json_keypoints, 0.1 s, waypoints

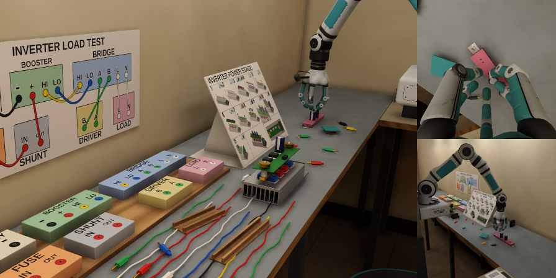R 516 -245 82, 0 1 -100, 0 -100 -1, 34, tips 0 -25 147, 24 -8 146, 15 20 146, -14 20 147, -24 -8 146. Base. Camera 37 1657 523, 43 -85 -30, -89 -46 5
{"arm": {"points": [515.9, -246.2, 201.8, 516.0, -218.3, 82.1, 516.2, -271.9, 81.6], "thumb": [0.0, -24.9, 146.6], "index": [23.8, -7.8, 146.3], "middle": [14.5, 20.1, 146.4], "ring": [-14.3, 20.1, 146.5], "little": [-24.0, -7.9, 146.3]}, "base": [0.0, 0.0, 0.000]}

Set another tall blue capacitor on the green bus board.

{"arm": {"points": [519.8, -271.1, 193.3, 519.6, -243.8, 73.4, 519.7, -297.5, 73.2], "thumb": [0.0, -24.4, 146.5], "index": [23.4, -7.7, 146.3], "middle": [14.7, 20.1, 146.4], "ring": [-13.8, 19.4, 146.7], "little": [-23.3, -8.0, 146.2]}, "base": [0.2, -0.4, 0.000]}
